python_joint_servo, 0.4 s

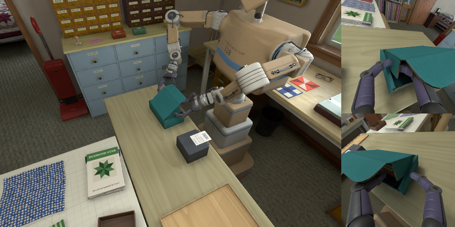R joints 91 42 -129 114 8 -27 -158, 475 -105 90, 60 61 -52, 51 -79 -34, 56, tips 0 -36 146, 0 36 147. L joints 100 12 -147 116 18 -65 -132, 482 63 95, 81 -38 -44, -27 -92 29, 0, tips 0 -4 144, 0 -21 145. Torso joints 550. Base. Camera 810 714 781, -30 -65 -70, -91 41 0
right.servo_j([1.584, 0.726, -2.247, 1.990, 0.144, -0.463, -2.766])
right.gripper.move(0.056)
right.move_thumb(0.000, -0.036, 0.146)
right.move_index(0.000, 0.036, 0.147)
left.servo_j([1.742, 0.201, -2.567, 2.016, 0.312, -1.131, -2.299])
left.gripper.move(0.000)
left.move_thumb(0.000, -0.004, 0.144)
left.move_index(0.000, -0.021, 0.145)
torso.move(0.550)
base.move(0.000, 0.000, 0.000)

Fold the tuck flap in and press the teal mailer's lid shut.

right.servo_j([1.644, 0.856, -2.237, 1.771, 0.033, 0.102, -2.706])
right.move_thumb(0.000, -0.037, 0.146)
right.move_index(0.000, 0.036, 0.146)
left.servo_j([1.745, 0.206, -2.565, 2.016, 0.309, -1.115, -2.294])
left.move_thumb(0.000, -0.018, 0.135)
left.move_index(0.000, -0.003, 0.140)
torso.move(0.548)
